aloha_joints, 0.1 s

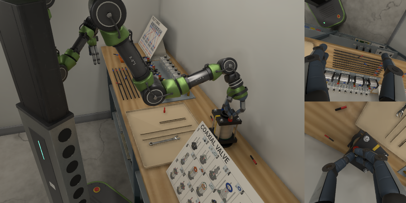R joints 36 19 90 -29 -82 -133, 485 -580 1070, 0 1 -100, -6 100 1, 0, tips 0 -9 145, 12 7 146, -12 8 146. L joints 7 -6 130 -34 -99 -135, 413 321 1123, 0 0 -100, 42 91 0, 126, tips 0 75 145, 12 -74 147, -12 -74 147. Torso joints 817. Base. Camera -518 -900 1780, 65 52 -55, 63 -78 1
[0.117, -0.098, 2.275, -0.586, -1.729, -2.353, 1.00, 0.000, 0.075, 0.145, 0.012, -0.074, 0.147, -0.012, -0.074, 0.147, 0.632, 0.334, 1.570, -0.509, -1.438, -2.319, 0.00, 0.000, -0.009, 0.145, 0.012, 0.007, 0.146, -0.012, 0.008, 0.146, 0.817, 0.000, 0.000, 0.000]

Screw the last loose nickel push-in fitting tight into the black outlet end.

[0.113, -0.095, 2.274, -0.589, -1.732, -2.352, 1.00, 0.000, 0.075, 0.145, 0.012, -0.074, 0.147, -0.012, -0.074, 0.147, 0.603, 0.449, 1.391, -0.717, -1.792, -1.727, 0.01, 0.000, -0.009, 0.146, 0.012, 0.008, 0.147, -0.012, 0.010, 0.148, 0.817, 0.000, 0.000, 0.000]
